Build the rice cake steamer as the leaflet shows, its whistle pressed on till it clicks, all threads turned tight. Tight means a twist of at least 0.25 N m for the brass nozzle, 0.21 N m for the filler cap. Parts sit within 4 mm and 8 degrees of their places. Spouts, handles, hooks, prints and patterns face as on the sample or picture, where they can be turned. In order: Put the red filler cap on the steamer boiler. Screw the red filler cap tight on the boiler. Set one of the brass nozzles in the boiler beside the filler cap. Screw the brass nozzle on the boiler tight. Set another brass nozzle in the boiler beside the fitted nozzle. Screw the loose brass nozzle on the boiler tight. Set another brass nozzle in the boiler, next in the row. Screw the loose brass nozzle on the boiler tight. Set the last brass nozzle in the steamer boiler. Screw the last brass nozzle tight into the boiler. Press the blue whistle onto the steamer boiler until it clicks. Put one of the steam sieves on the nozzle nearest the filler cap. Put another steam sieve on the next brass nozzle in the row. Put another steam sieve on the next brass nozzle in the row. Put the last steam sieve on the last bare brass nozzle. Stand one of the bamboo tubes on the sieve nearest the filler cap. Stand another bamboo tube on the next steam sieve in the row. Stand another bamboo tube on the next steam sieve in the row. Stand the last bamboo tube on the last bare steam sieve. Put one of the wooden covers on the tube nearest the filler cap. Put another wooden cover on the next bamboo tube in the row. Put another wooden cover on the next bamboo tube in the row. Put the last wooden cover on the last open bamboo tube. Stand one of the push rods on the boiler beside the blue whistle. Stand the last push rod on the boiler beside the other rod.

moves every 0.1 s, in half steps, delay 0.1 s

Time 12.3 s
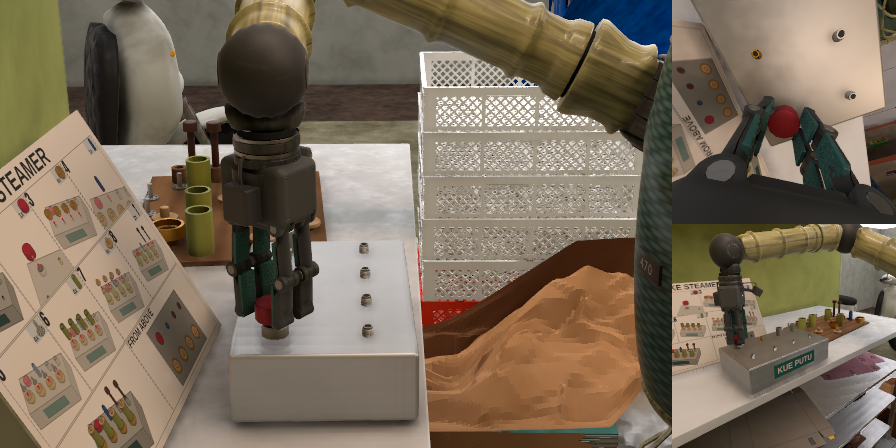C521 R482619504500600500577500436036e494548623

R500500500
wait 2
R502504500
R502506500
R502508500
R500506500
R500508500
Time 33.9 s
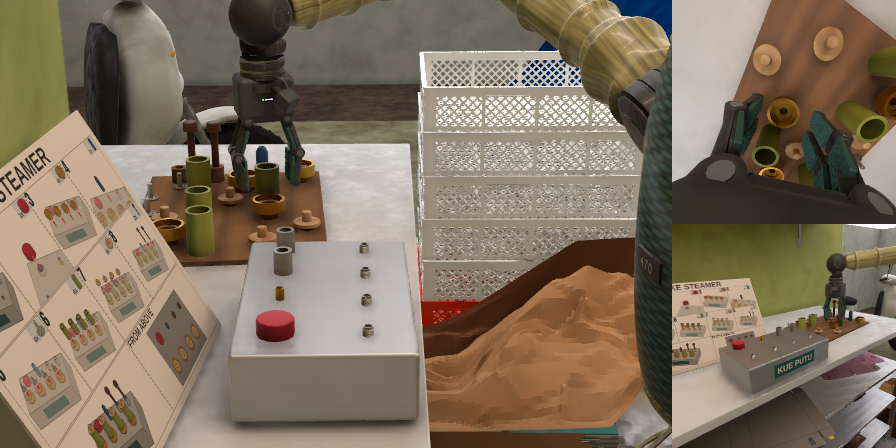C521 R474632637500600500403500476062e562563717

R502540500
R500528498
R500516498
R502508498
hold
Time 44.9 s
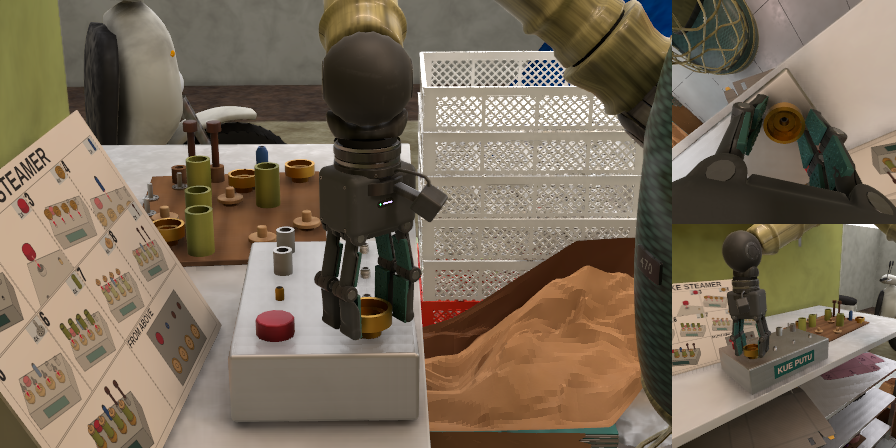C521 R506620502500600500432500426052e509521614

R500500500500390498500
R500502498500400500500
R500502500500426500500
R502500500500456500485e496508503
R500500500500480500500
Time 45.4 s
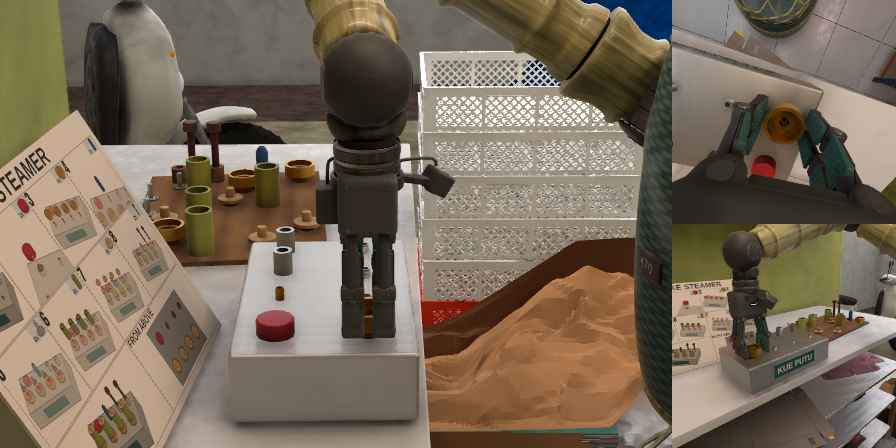C521 R506621502500600500503500400047e503530617

hold
hold
hold
hold
R500500500500526500500
R500502500500556500500e516474491
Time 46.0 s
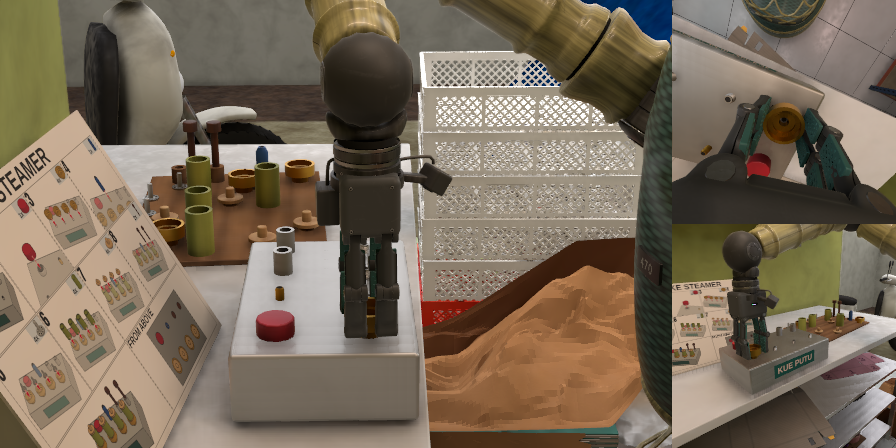C521 R506621502500600500504500400045e504529617

R502502500500584500500
R500504500500604500500e535448481
R502504500502614500500
R502504500502614500500e546442473
R502504500502614500500
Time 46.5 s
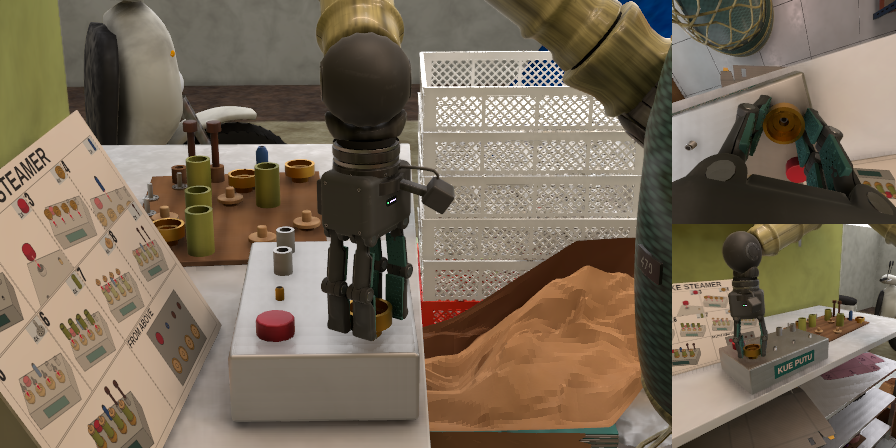C521 R506621501500600499426500433045e513515612

R500504502502614500490e554440463
R502504502502614500500e557440458
R502504502502616500500
R502504502502614500500e565442446
R502504502504614499500
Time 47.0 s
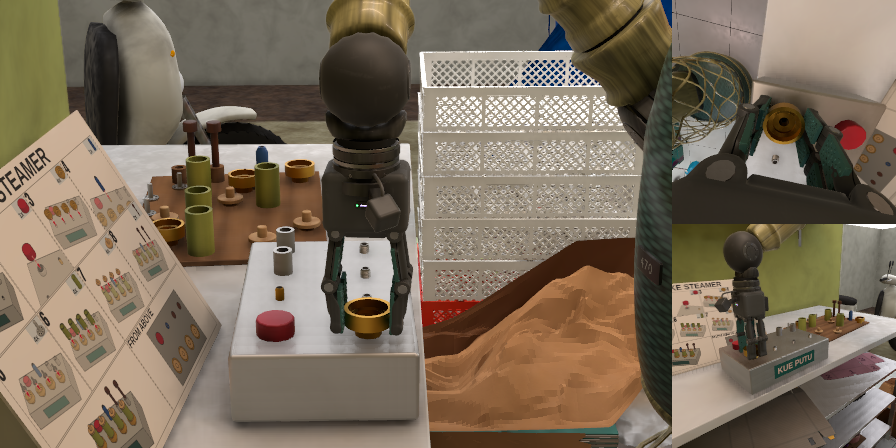C521 R506621501500600499406500533045e529499601

R502504502502614500500e573450436
R502504502502614500500
R500504502502616500500
R500504502502614500500e577466427
R500504502502614500500
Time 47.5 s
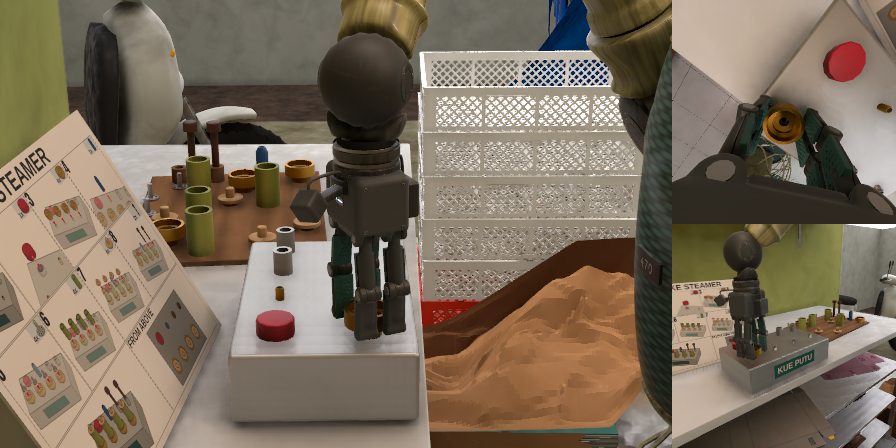C521 R506621501500600499494501600045e550487584

R500504502502614500500
R500504502504616499500e581482416
R500502502504608501500e572490422
R500502502504580501500e545496450
R500502502504550499510e516500478
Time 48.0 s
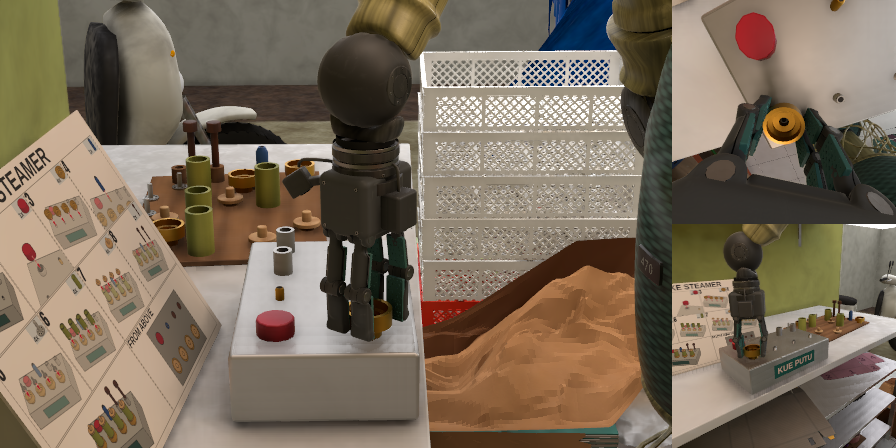C521 R506621501500600499575501566045e567483567

R500502502502522500507
R500502500502506500500
R502500500
R500500500502496500500e489500508
R500500500500474500500e458504543
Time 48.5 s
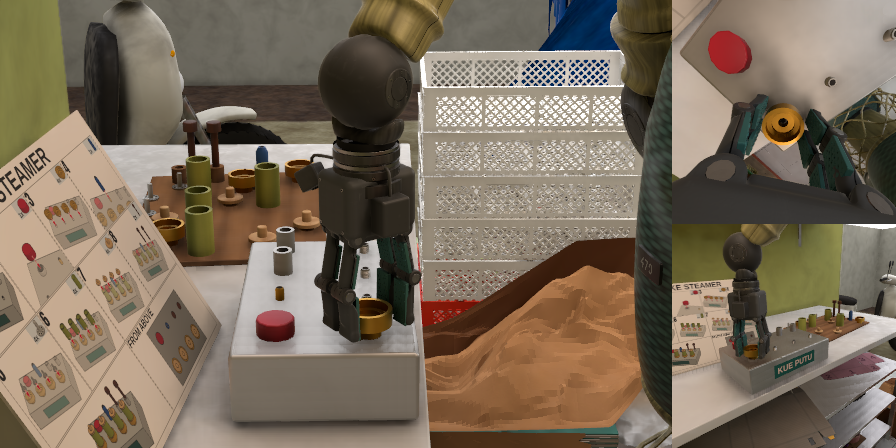C521 R506621502500600500584500554052e567483567

R500500500500448500500
R500500500500420500500e434514566
R502498498500400500500
R500500500500392498500
R500500500500390498500
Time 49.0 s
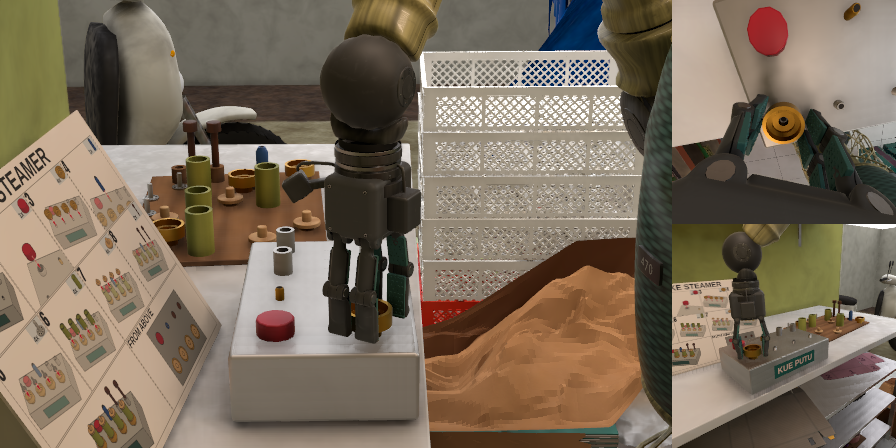C521 R506621501500600500533500594052e549487584

R500500498500390498500e418540571
R500500500500390500500
R500500500498390498500
R502500500500390498500e426554558
R500500500500390500500
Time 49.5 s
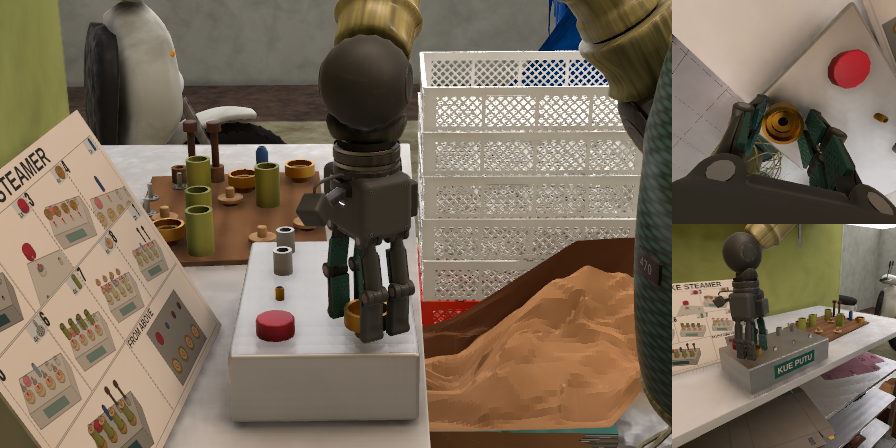C521 R506621502500600500436500576052e529500601

R500502500500390500500e434560546
R502500498500390500500
R500500498500390498500e442562538
R500500500500392498500
R500502500500390500500e451560528
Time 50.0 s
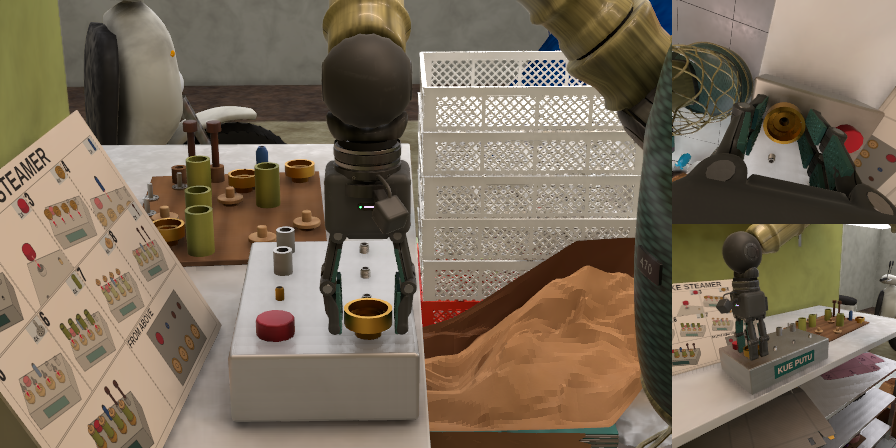C521 R505621502500600500401500484052e513515612

R502500500500388500500
R502500498500394500500
R500500500500422500500
R500500500500454500485
R502500500500480500500e498502500
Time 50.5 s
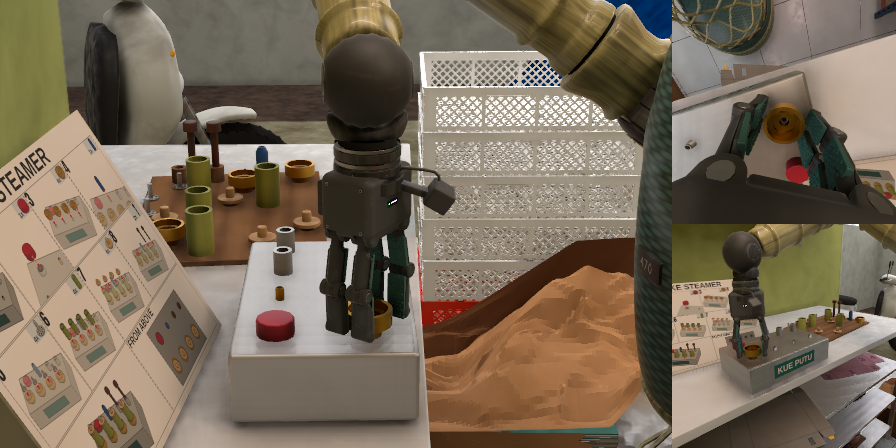C521 R505621502500600500449500414051e505526616

R502500498500494500500
hold
hold
hold
R500502500500526500500
R500502500500554500500
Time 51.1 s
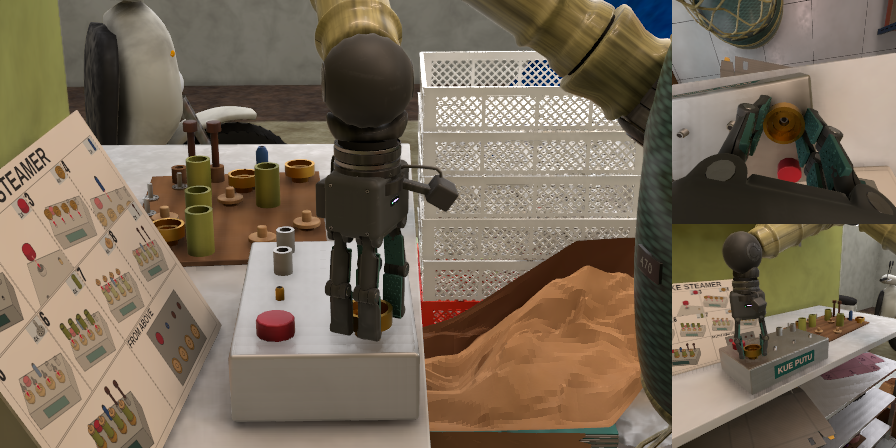C521 R506621502500600500452500412045e506525615

R502502500500582500500e529460484
R502502500500602500500
R502502500500610500500e546442473
R502504500500612500500
R500504500500612500500e556442462
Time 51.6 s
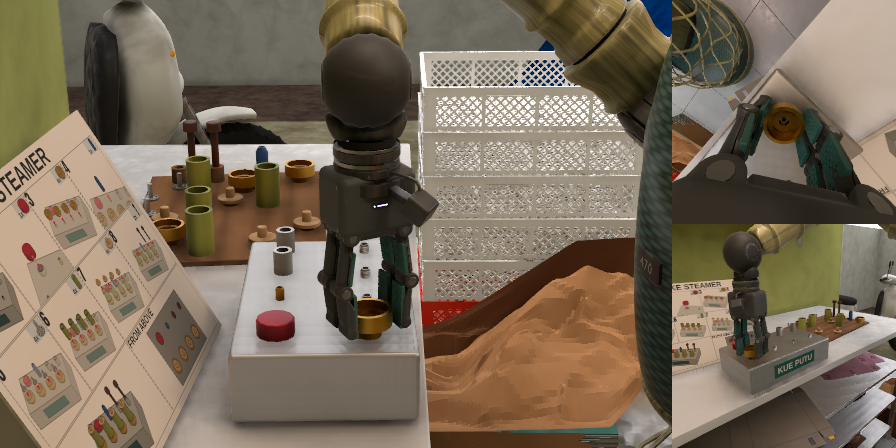C521 R506621502500600500403500478045e517511609

R500504500502612500500
R500504500502612500500e562442453
R500504500502614500500
R500504500502614500500e568448442
R500504500502610500500
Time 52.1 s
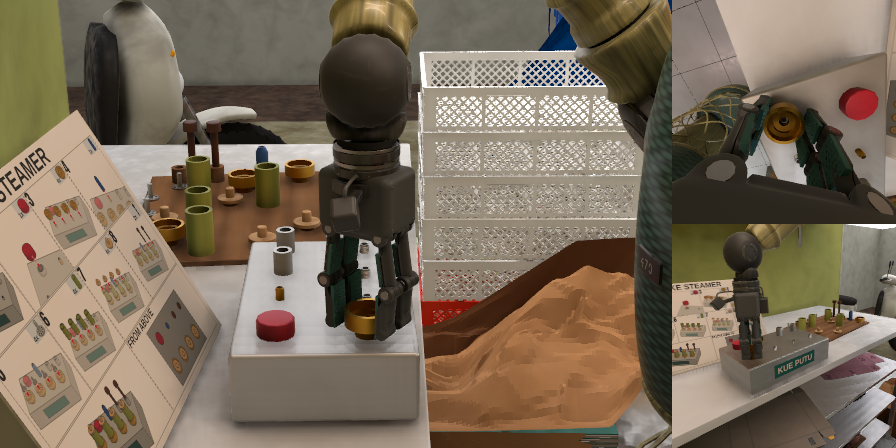C521 R506621501500600499432501573045e534496597

R500504500502610500500e575456434
R500504502502612500500
R500504502502612500500e577466427
R500504502502612502500e577472425
R500502502504610501500
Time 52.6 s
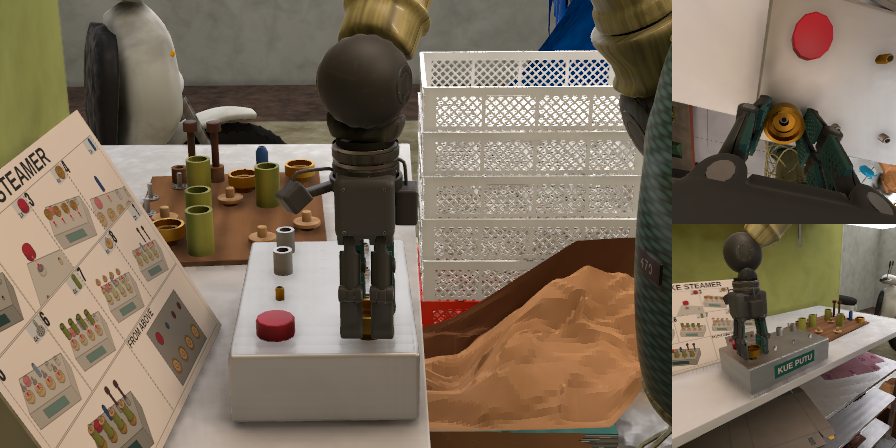C521 R506621501500600499529501596045e554486580

R500502502504606501500e575484424
R500502502504578501500e544492453
R500502502502548500510e515498481
R500502502502522500507
hold
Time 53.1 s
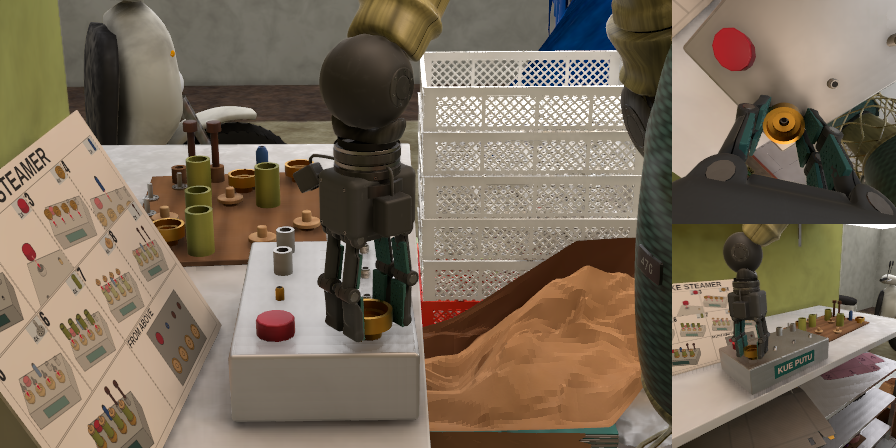C521 R506621502500600499585501553055e564483570

hold
R500498500500494500500
R498500500500474500500e476504523
R500500500500448498500
R500500500500420498500
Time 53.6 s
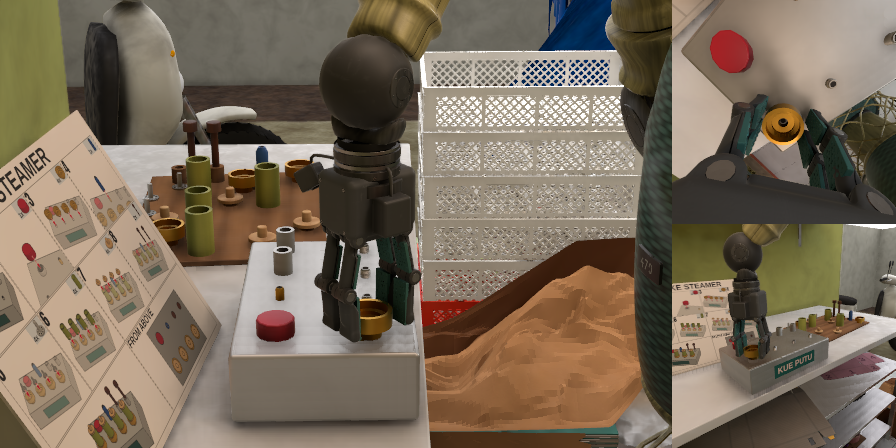C521 R506621502500600500577500563052e559484574

R500500500500400500500e431520565
R502500500500390500500
R500500500500390500500e422534569
R500500498500392498500
R500500500500392498500e423546562
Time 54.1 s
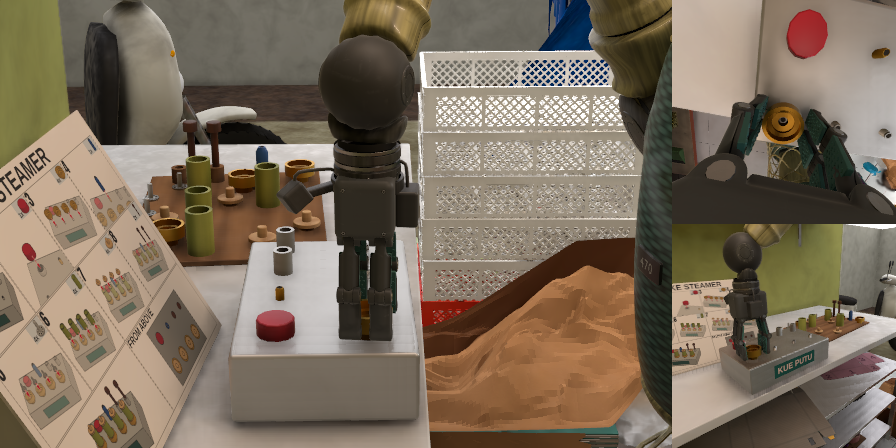C521 R506621502500600500483500599052e540492592

R500500500500390500500
R502500500500390500500e429554555
R502500498500390498500
R500502500500390498500
R500502500500390500500e441560542
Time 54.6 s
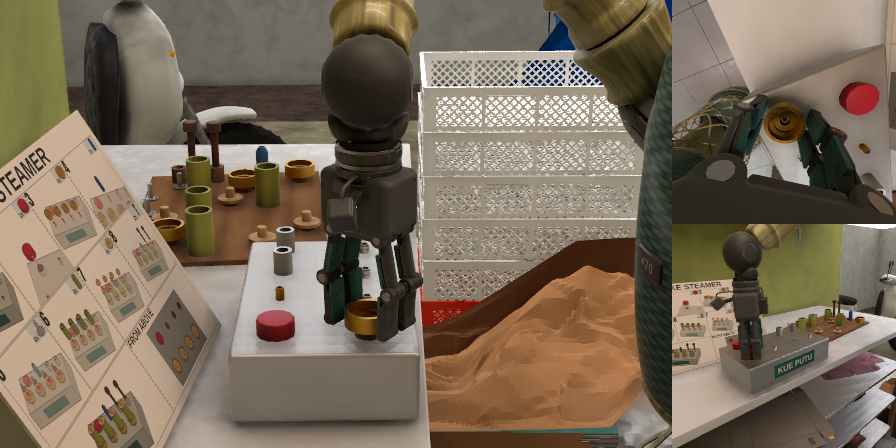C521 R506621502500600500411500545052e522506606

R502500500500390500500
R500500500500390498500e447562533
R500500498500390498500
R500500498500390500500e454560525
R502500500500396500500
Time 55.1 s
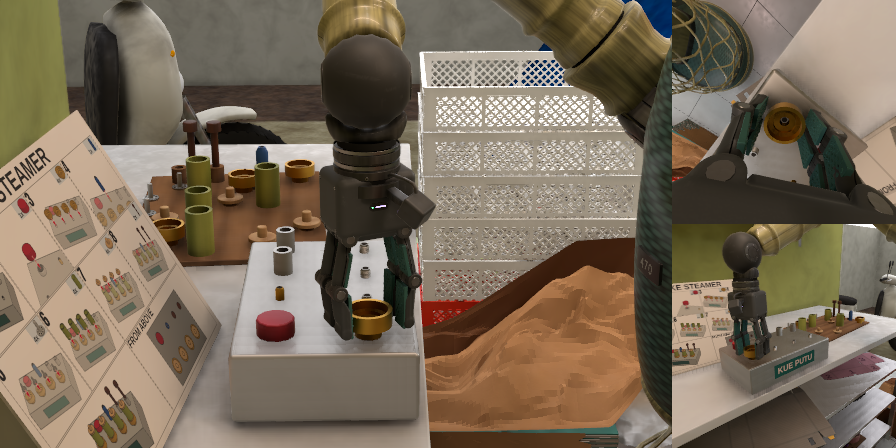C521 R505621502500600500416500446052e508523614

R500502500500424500500
R500502500500454500500e483526507
R502500500500478500500
hold
hold
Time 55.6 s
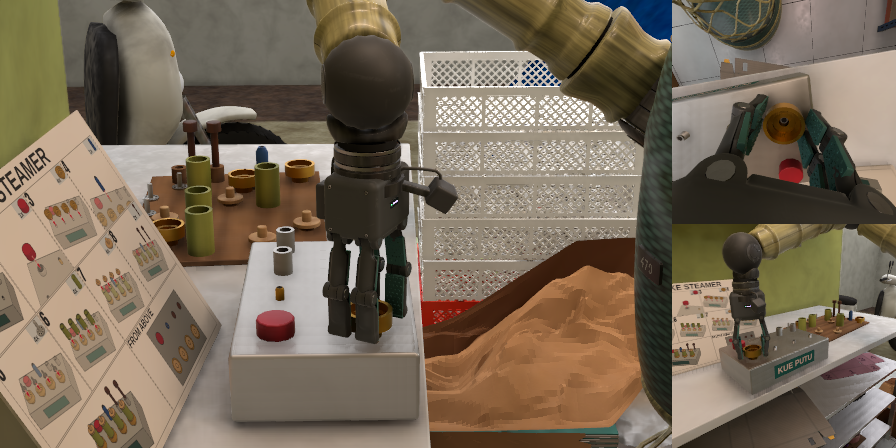C521 R506621502500600500453500412052e504529617

R502498498500502500485
hold
R500500500500500500500
hold
hold
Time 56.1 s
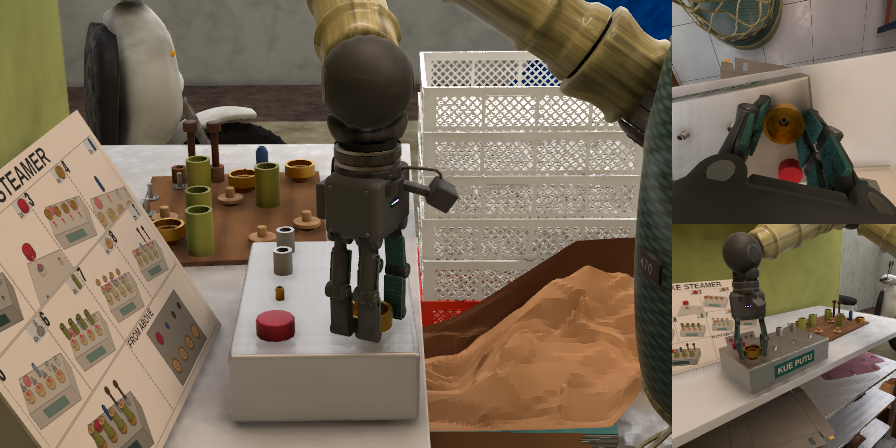C521 R506621502500600500453500412045e504529617

hold
R500502500500522500500
R500504500500546500500
R500504500500568500500e520470490
R500506500500584500500
R500508500500592500500e531456480
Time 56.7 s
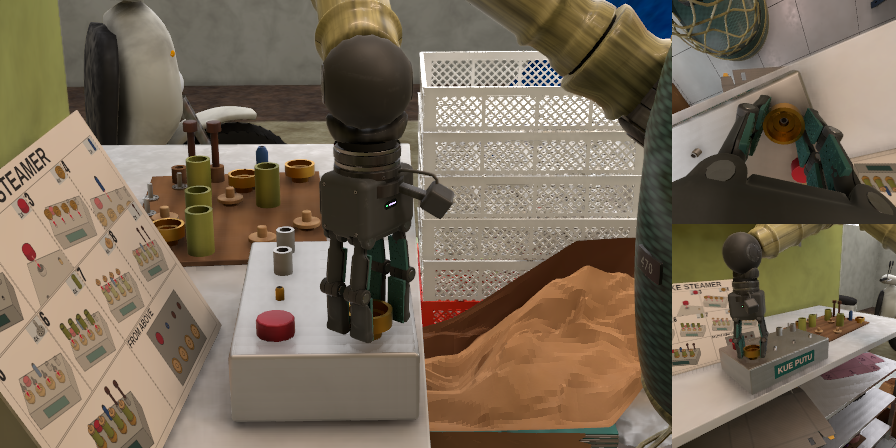C521 R506621502500600500423500436045e508522614

R502510500500594500500e534454477
R502510500500594500500e538454474
R502512500502594500500e540452467
R502514502502592500500e542452465
R502514502502592500500e545452460
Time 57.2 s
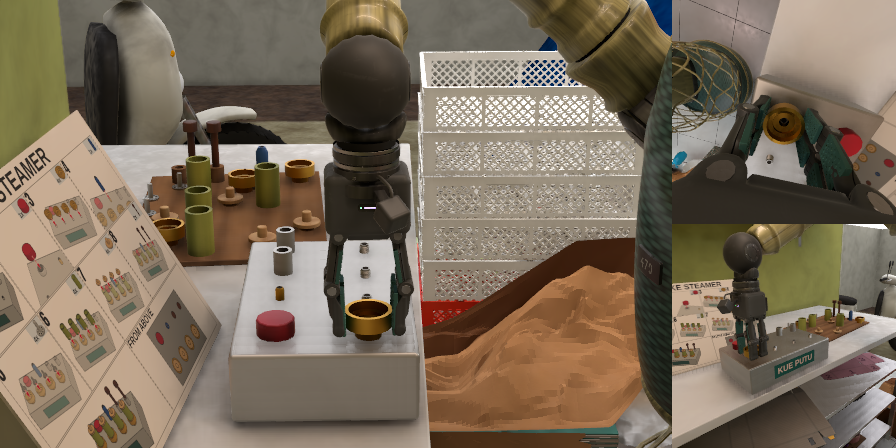C521 R506621501500600499401500517045e519509608

R502516502502588500500e545458460
R502516502502578500500e541464459
R502516502502558500500e530474465
R502516502502540500500e521484473
R502516502502524500500e511492482
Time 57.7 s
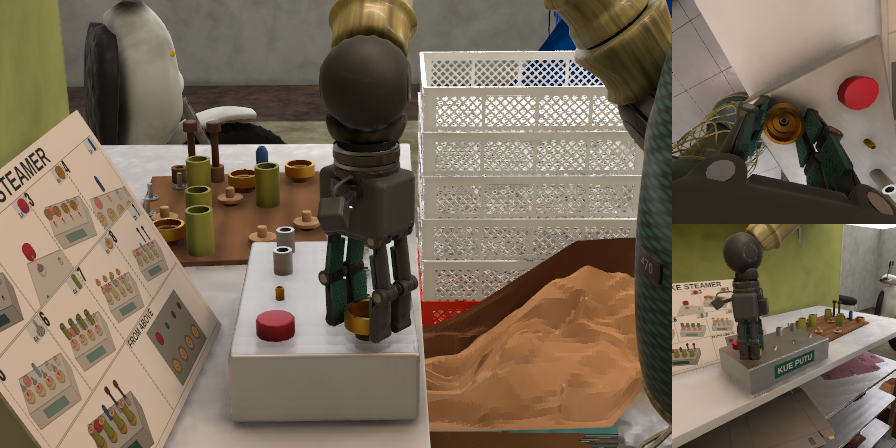C521 R506621501500600499433501575045e529500601

R502516502502514500500
hold
hold
R502516502502532500500
R502516502502560500500
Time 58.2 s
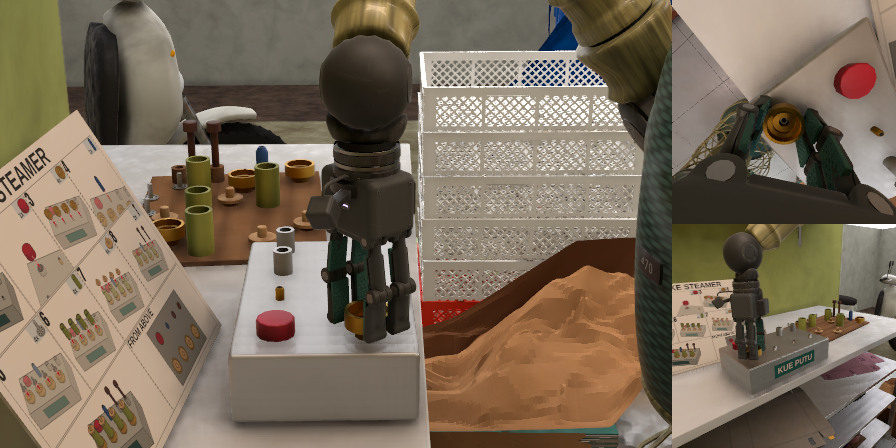C521 R505621501500600499443501582045e532497599

R502516502502548500500e526484468
R502516502502522500500e509496482
R502516502502508500500
R502516502502504500500
hold
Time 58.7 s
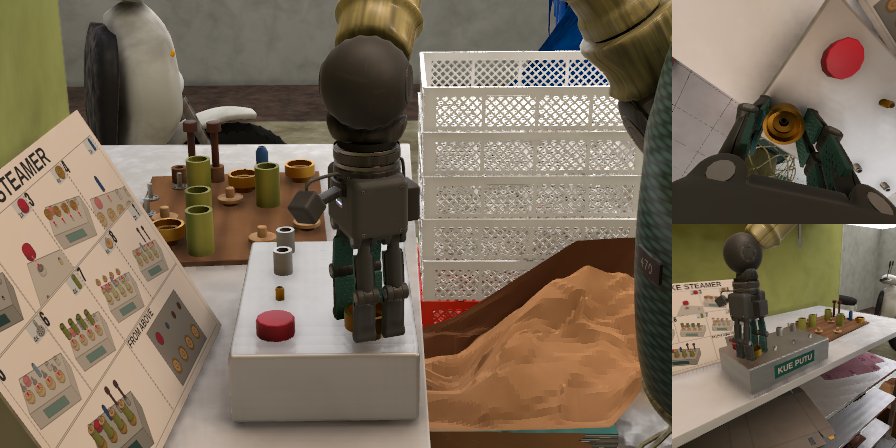C521 R506621501500600499468501595045e536495596

hold
R502516502502530500500
R502516502502556500500
R502516502502546500500
R502516502502522500500e508498480
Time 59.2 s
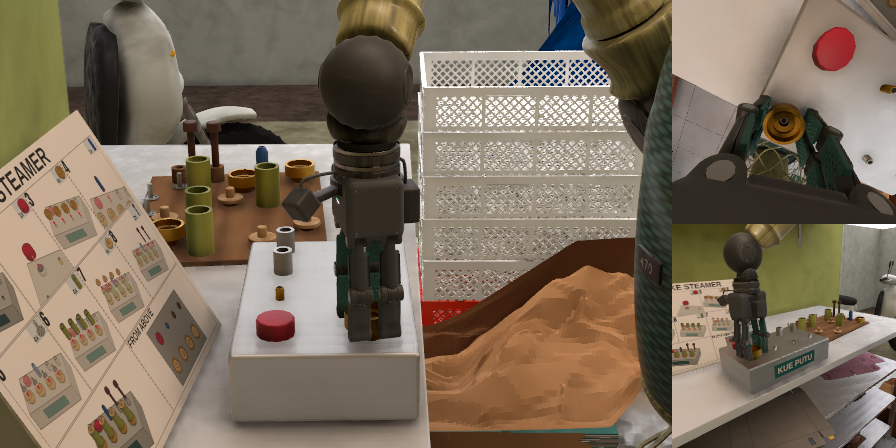C521 R506621501500600499491501600045e541491591

hold
hold
R502508500
R502502500502508500510
R502500502502508500507
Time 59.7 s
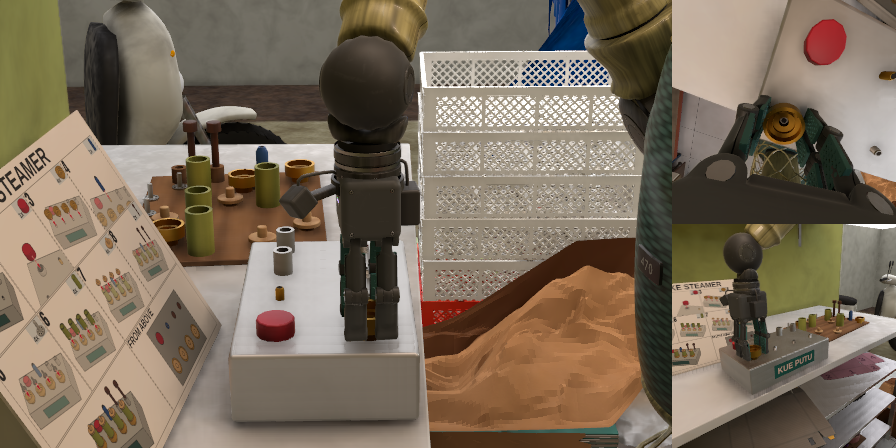C521 R506621501500600499494501600045e541491591

R500500500
hold
hold
hold
hold
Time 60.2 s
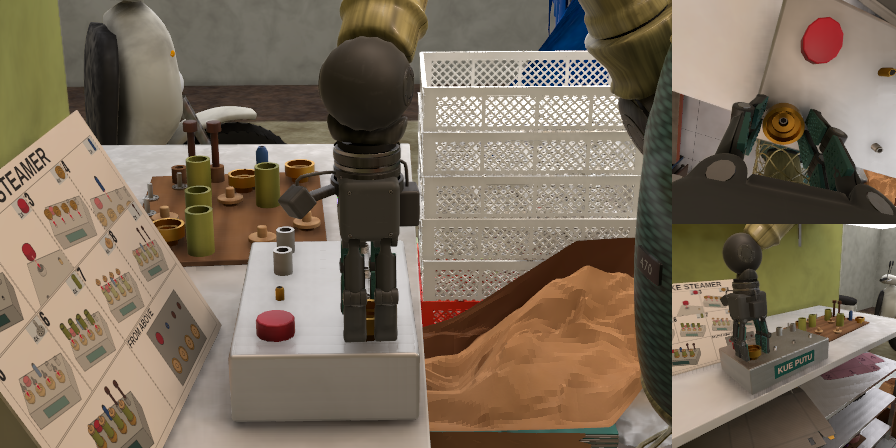C521 R506621502500600500497500600052e542491590

R502490500
R500478500
R500460502
R499450506
R498462521e508492539
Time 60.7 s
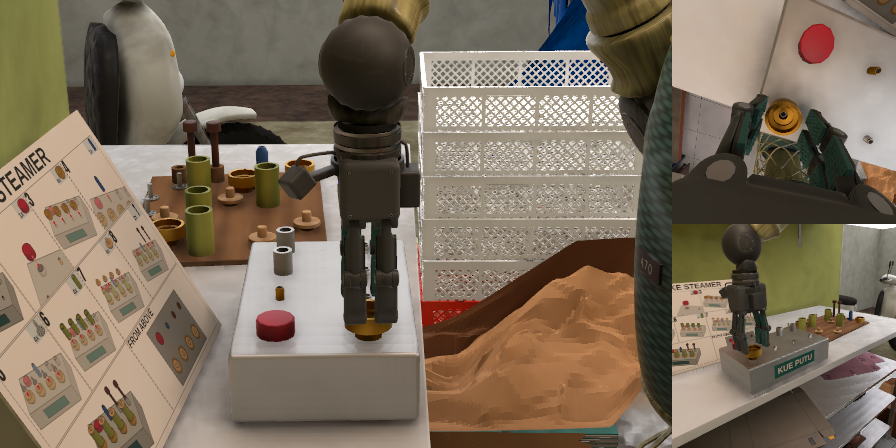C521 R506614502500600500497500600052e545489594

R495484544e502496549
R489496578e506496570
R488498604500498498500e510494590
R488500623e515498603
R485502629500496500510e518502609
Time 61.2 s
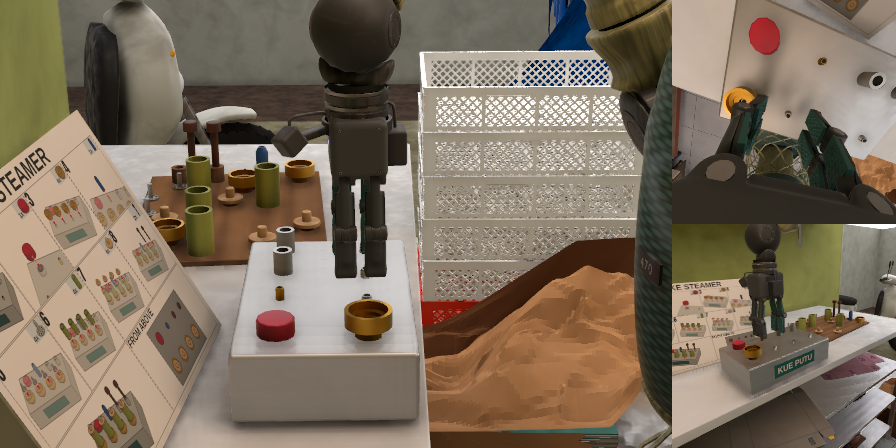C521 R503611524500600499496501600052e547488615

R485504629502496500500e520508612
R485504629502494500500e522512610
R485508629502494500500e526518609
R483508630502494502500e528522611
R485508627502492502500e530528610
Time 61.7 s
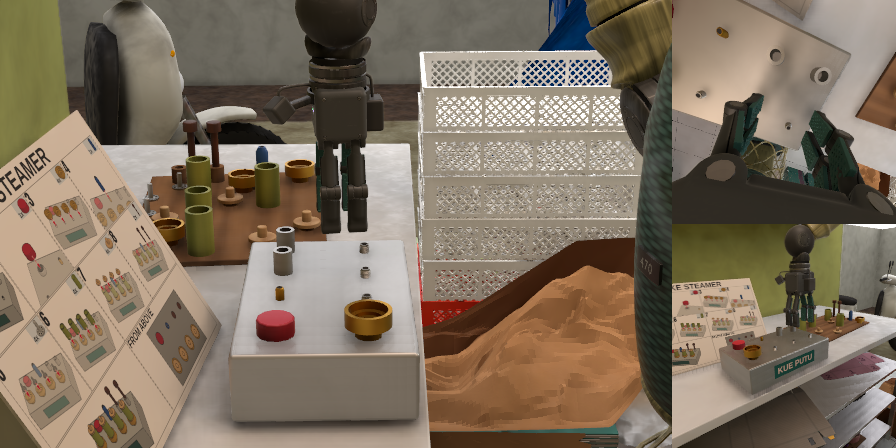C521 R498613563500600499490501600062e553492646

R485510629502490500500e534532609
R485512629502490500500e537538605
R483514628502490502500e541544602
R483514630502490502500e545548601
R483514630502490500500e546552597
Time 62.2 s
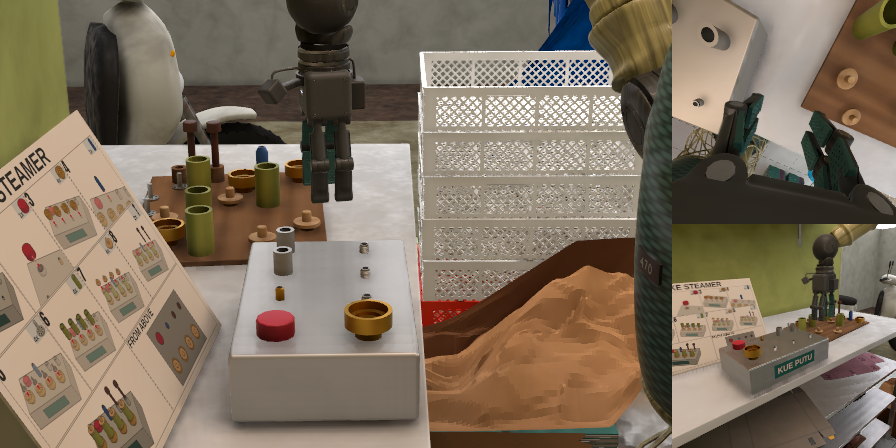C521 R495617594500600499482501598062e564504677

R483514630504492499500e547554591
R484514626504492501500e548560586
R486512603502494502500e535582591
R489508578502496502500e517610596
R491508565504496499500e509626594
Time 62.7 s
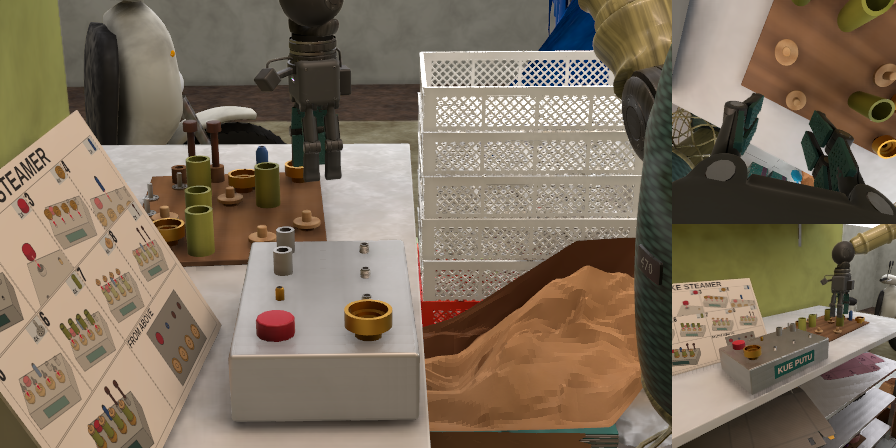C521 R491620624500600499476501597062e574526704

R490506563504496499500e509628584
R489506567e511636577
R490506573502498502500e515640566
R489508578502496502500e517638556
R488506582e520640547
